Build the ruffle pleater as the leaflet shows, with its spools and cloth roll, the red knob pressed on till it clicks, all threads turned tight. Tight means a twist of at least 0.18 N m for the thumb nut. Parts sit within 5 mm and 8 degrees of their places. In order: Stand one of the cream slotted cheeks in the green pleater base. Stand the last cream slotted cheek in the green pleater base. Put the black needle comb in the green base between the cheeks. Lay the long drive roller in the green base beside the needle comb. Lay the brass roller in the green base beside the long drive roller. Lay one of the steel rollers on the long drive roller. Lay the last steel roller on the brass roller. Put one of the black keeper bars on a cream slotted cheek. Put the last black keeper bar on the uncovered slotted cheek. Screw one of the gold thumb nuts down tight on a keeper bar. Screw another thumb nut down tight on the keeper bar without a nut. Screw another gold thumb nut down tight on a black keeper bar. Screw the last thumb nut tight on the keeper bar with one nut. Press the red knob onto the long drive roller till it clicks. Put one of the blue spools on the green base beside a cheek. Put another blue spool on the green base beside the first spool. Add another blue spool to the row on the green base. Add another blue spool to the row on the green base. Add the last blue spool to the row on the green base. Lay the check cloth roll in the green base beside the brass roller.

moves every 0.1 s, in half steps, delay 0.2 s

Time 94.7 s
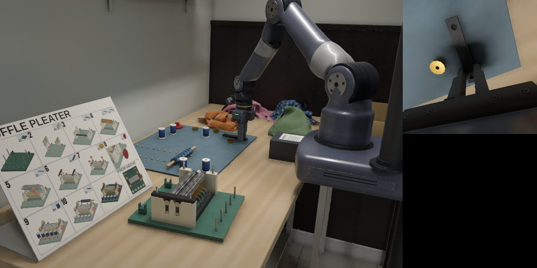C518 R545623619500600500555500584017e570495576

R472460404500494500500
R468470387500492500500
R468476381498492499500
R468476377498494499500
R467476378500494500500
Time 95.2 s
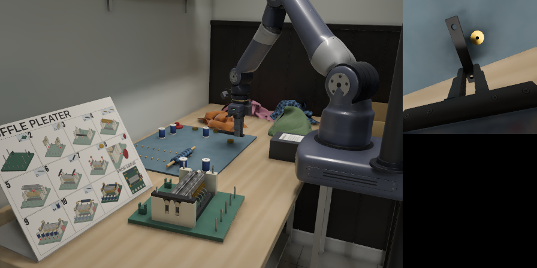C518 R537614592501600500550500587017e565482559

R465476378499492502500
R466476380497492501500
R467476378498494499500
R467476378498494499500
R464476380497494501500
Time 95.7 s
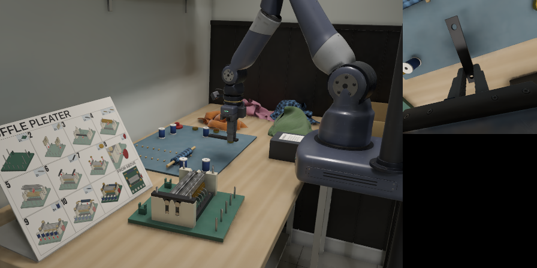C518 R528607559501600500544499590017e560473539

R464476380497492501500
R466476380498492499500
R466476380500494500500
R464476380499494502500
R462478379497492501500
